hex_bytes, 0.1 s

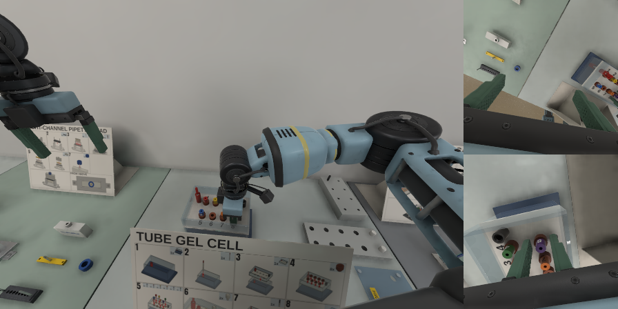R 7 437 266, 0 100 1, -11 1 -99, 30. L -366 204 292, 0 100 0, 99 0 17, 110. Base. Camera 1405, 0 60 80, 100 0 0

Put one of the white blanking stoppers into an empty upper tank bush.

8007FF7E4800800800BAF800800800800800800000800800800
